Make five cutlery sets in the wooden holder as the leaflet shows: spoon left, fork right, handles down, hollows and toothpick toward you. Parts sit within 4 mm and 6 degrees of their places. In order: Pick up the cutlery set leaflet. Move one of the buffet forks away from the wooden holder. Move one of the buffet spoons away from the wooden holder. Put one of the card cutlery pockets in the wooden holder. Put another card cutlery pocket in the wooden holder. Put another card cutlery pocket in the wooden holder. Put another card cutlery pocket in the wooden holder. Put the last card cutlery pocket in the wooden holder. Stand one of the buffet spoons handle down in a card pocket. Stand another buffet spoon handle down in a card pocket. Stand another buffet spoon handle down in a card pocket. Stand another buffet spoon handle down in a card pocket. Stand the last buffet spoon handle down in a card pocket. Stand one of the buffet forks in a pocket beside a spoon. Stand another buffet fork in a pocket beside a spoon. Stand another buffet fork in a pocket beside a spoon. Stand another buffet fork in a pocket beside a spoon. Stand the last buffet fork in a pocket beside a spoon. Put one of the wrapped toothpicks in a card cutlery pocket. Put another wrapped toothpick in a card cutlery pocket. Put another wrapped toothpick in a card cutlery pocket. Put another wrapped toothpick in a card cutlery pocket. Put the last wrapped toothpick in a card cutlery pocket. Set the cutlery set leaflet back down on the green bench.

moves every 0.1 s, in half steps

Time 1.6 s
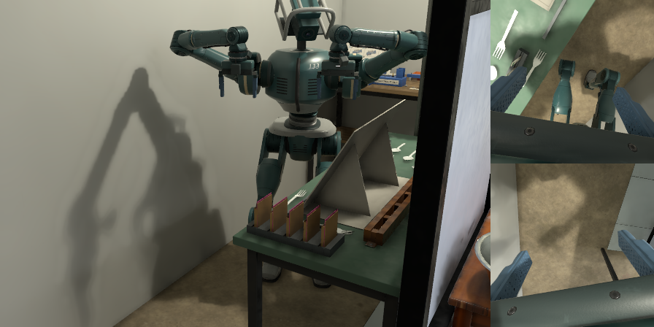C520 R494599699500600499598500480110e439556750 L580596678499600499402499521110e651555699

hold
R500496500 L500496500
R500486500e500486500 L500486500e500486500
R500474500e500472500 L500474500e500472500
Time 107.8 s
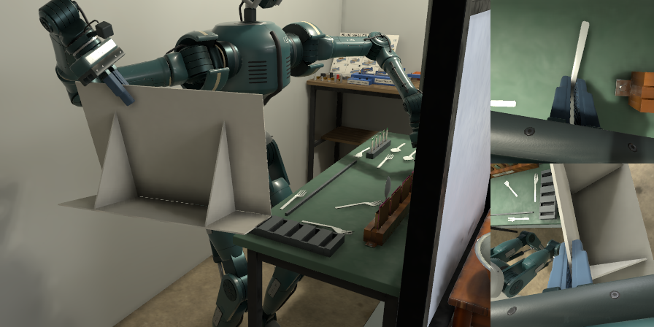C520 R441559508558581503469526409003e398562565 L658646642534592481432510428007e620557713

L497478476521528485500
L496476472521528485500
L496474468521528485500
L496472464521528485500
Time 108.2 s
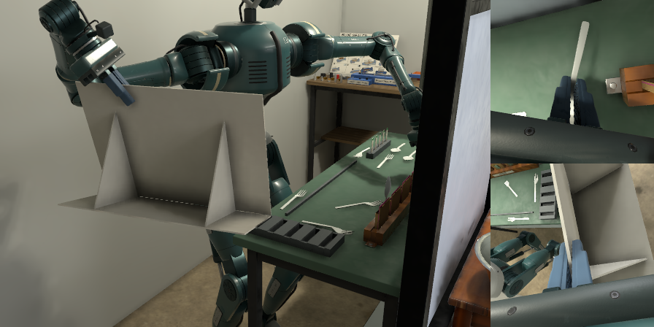C520 R441559508558581503469526409003e398562565 L658641636541590488420529447007e623556707

Re500502500 L494470460521526485500e517484455
L490468457521526485500
L491466455521528483500
L489466453521528485500
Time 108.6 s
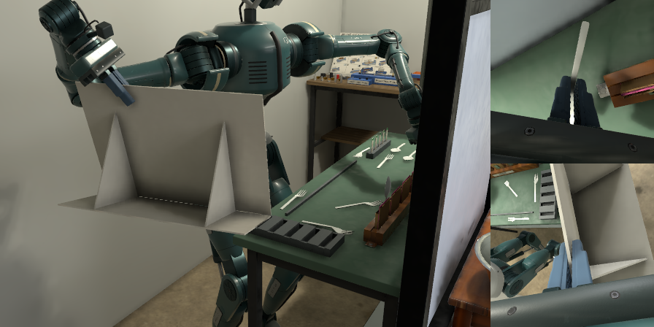C520 R441559508558581503469526409003e398562565 L656634627550587493416545470007e626553698

L487466451521528485500
L485466449521526485500
L483466449521526485500
L481466449521528485500e504476438
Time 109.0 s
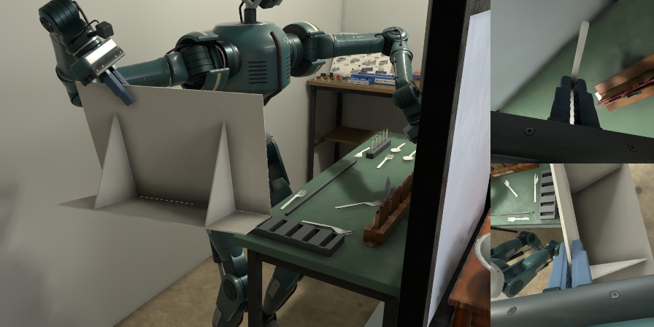C520 R441559508558581503469526409003e398562565 L652626616558581495418558495007e628550686

L477468449521528485500
L475470448521528485500
L473472450521528485500
L469472452521528485500
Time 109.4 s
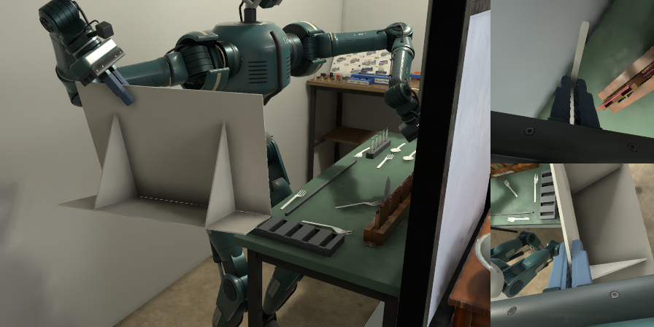C520 R441559508559581503469526409003e398562565 L647619605566575495427565522007e628545672

L465474452521526485500
L461476454521526485500
L460478456521528485500e483480439
L456482457521528485500e479476439
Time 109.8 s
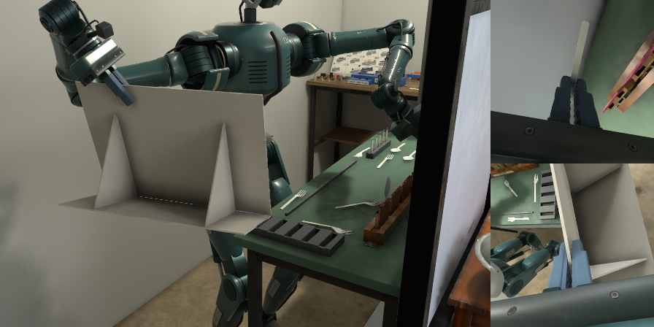C520 R441559508558581503469526409003e398561565 L639614595573568492442567546007e625541659

L454484457519528485500
L452486459521528485500
L450488463521528485500
L450490465521528485500
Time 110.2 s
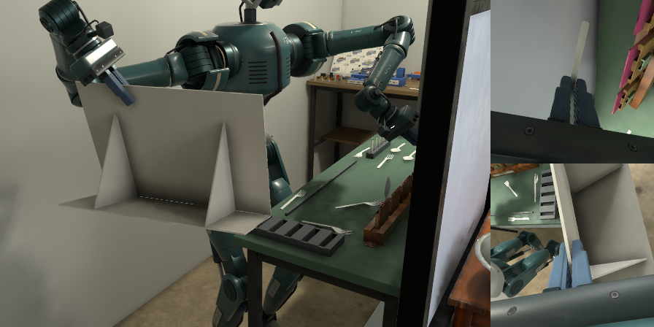C520 R441559508558581503469526409003e398562565 L628611586578561486462564567007e620538647

L450492465521528485500
L450494467521526485500
L448496471519526485500
L449498473521528485500e465492452
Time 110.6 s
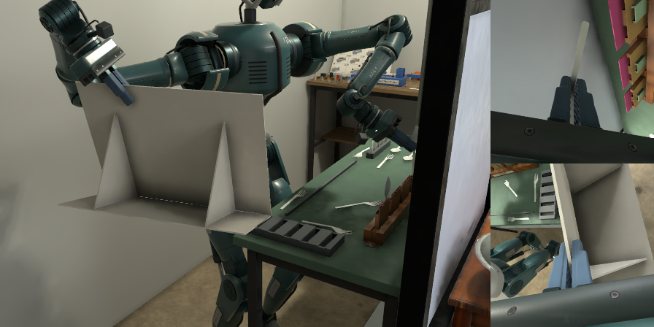C520 R441559508558581503469526409003e398562565 L617609579581554479484555582007e613537636

L451500473521528485500e464488456
L453500473521528485500
L455502475521528485500
L459502478521528485500
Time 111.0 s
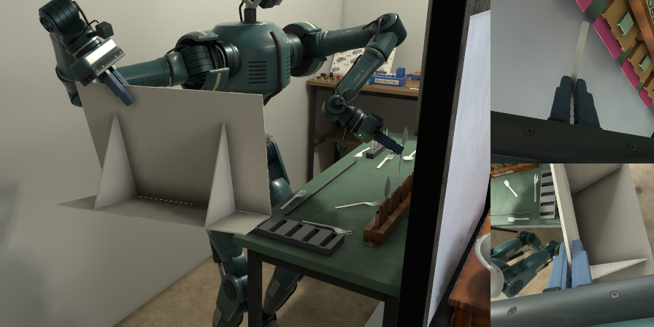C520 R440559508558581503469526409003e398562565 L607610573582549470508542590007e605535627

L463504480521528485500
L467504480521528485500
L473504480521528485500
L479504481521528485500
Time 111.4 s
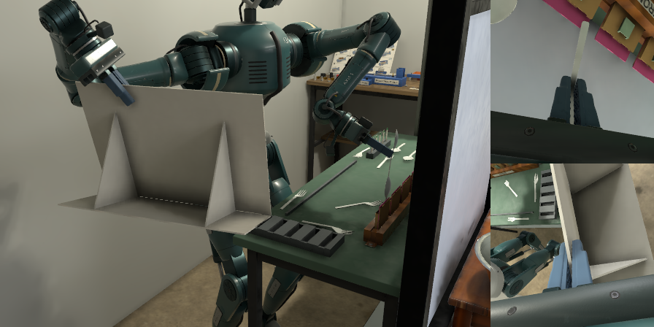C520 R440559508558581503469526409003e398562565 L599610569580545461531525592007e599534622

L485504481519526487500
L491504481519526487500e492496496
L499504482519526487500e504506502
L507504482515520489500e516510509
